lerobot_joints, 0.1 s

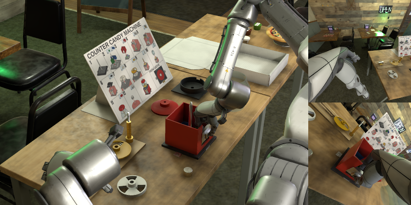R joints 106 55 -125 133 -138 68 -65, 477 -240 76, -1 -21 -98, 100 -4 0, 6, tips 16 34 134, 17 64 136, 7 48 68, -11 47 60. L joints -3 78 43 104 -78 85 -148, 443 449 392, 8 -54 -84, -99 -14 0, 104, tips 9 10 133, 25 -112 135, 6 -113 135, -11 -113 131. Torso joints 655. Base. Camera -109 1046 1092, 45 -71 -54, -85 -53 0
{"right_j1.pos": 105.9, "right_j2.pos": 55.0, "right_j3.pos": -124.7, "right_j4.pos": 133.3, "right_j5.pos": -137.9, "right_j6.pos": 68.5, "right_j7.pos": -65.5, "right_grip.pos": 6, "right_thumb_x.pos": 15.8, "right_thumb_y.pos": 33.7, "right_thumb_z.pos": 134.0, "right_index_x.pos": 16.8, "right_index_y.pos": 64.2, "right_index_z.pos": 135.7, "right_middle_x.pos": 7.1, "right_middle_y.pos": 48.4, "right_middle_z.pos": 67.9, "right_ring_x.pos": -11.0, "right_ring_y.pos": 47.1, "right_ring_z.pos": 60.1, "left_j1.pos": -2.7, "left_j2.pos": 78.2, "left_j3.pos": 43.0, "left_j4.pos": 104.4, "left_j5.pos": -78.2, "left_j6.pos": 85.5, "left_j7.pos": -148.0, "left_grip.pos": 100, "left_thumb_x.pos": 8.8, "left_thumb_y.pos": 9.9, "left_thumb_z.pos": 133.1, "left_index_x.pos": 24.9, "left_index_y.pos": -112.4, "left_index_z.pos": 134.9, "left_middle_x.pos": 6.5, "left_middle_y.pos": -112.6, "left_middle_z.pos": 135.3, "left_ring_x.pos": -11.4, "left_ring_y.pos": -113.3, "left_ring_z.pos": 131.3, "t1.pos": 655.4, "forward.pos": 0.0, "left.pos": 0.0, "turn_left.pos": 0.0}

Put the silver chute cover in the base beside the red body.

{"right_j1.pos": 104.1, "right_j2.pos": 53.8, "right_j3.pos": -124.6, "right_j4.pos": 132.7, "right_j5.pos": -139.5, "right_j6.pos": 69.6, "right_j7.pos": -64.3, "right_grip.pos": 0, "right_thumb_x.pos": 20.8, "right_thumb_y.pos": 52.8, "right_thumb_z.pos": 127.9, "right_index_x.pos": 20.8, "right_index_y.pos": 44.6, "right_index_z.pos": 128.4, "right_middle_x.pos": 7.0, "right_middle_y.pos": 47.9, "right_middle_z.pos": 68.4, "right_ring_x.pos": -11.0, "right_ring_y.pos": 46.4, "right_ring_z.pos": 60.0, "left_j1.pos": -2.7, "left_j2.pos": 78.1, "left_j3.pos": 43.0, "left_j4.pos": 104.4, "left_j5.pos": -78.2, "left_j6.pos": 85.5, "left_j7.pos": -148.0, "left_grip.pos": 100, "left_thumb_x.pos": 8.8, "left_thumb_y.pos": 9.9, "left_thumb_z.pos": 133.1, "left_index_x.pos": 24.9, "left_index_y.pos": -112.5, "left_index_z.pos": 134.8, "left_middle_x.pos": 6.5, "left_middle_y.pos": -112.5, "left_middle_z.pos": 135.3, "left_ring_x.pos": -11.4, "left_ring_y.pos": -113.3, "left_ring_z.pos": 131.3, "t1.pos": 655.4, "forward.pos": 0.0, "left.pos": 0.1, "turn_left.pos": 0.0}
